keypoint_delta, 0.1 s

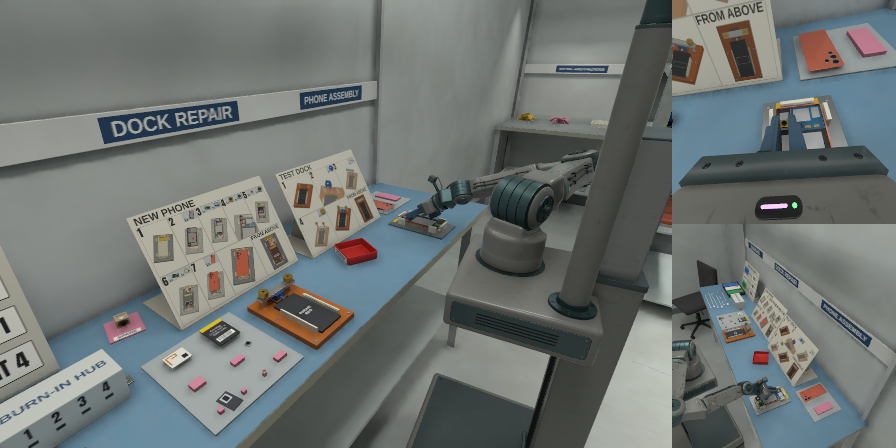R 278 568 1321, -67 57 47, 61 7 79, 11. Camera 614, -1 42 91, 100 1 0

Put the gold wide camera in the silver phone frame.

R500503500507501509494499491
